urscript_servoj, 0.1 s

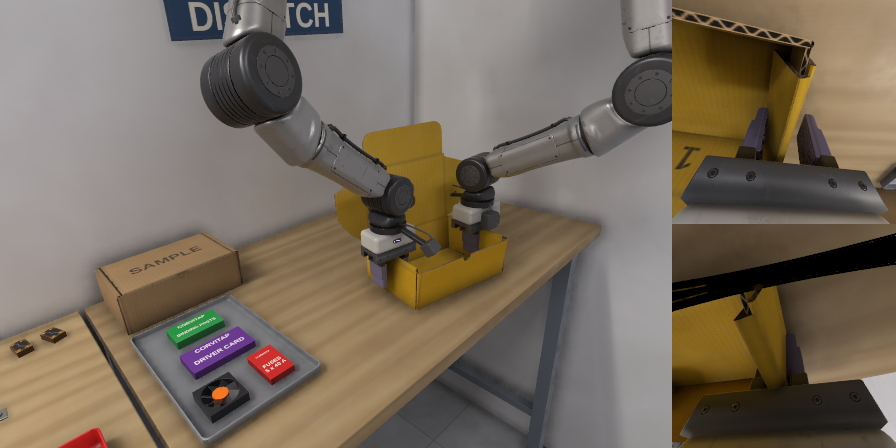R joints -13 17 -49 84 1 -63 13, 156 -107 884, 0 0 -100, 61 -79 0, 9. L joints -39 5 -32 88 -20 -53 79, 7 82 894, 1 -1 -100, -61 79 -1, 38. Torso joints 734. Base. Camera -725 72 1321, 91 14 -39, 12 -99 -6
servoj([-0.2242, 0.2906, -0.8545, 1.4707, 0.0217, -1.1049, 0.2216]) # right
rq_move(231) # right
servoj([-0.6784, 0.0926, -0.5586, 1.5408, -0.3442, -0.9244, 1.3725]) # left
rq_move(152) # left
set_torso([0.734])
set_base([0.000, 0.000, 0.0000])

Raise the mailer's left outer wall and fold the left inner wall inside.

servoj([-0.2203, 0.2819, -0.8555, 1.4385, 0.0172, -1.0827, 0.2227]) # right
rq_move(235) # right
servoj([-0.6794, 0.0872, -0.5582, 1.5455, -0.3476, -0.9410, 1.3696]) # left
rq_move(235) # left
set_base([0.000, 0.000, -0.0002])
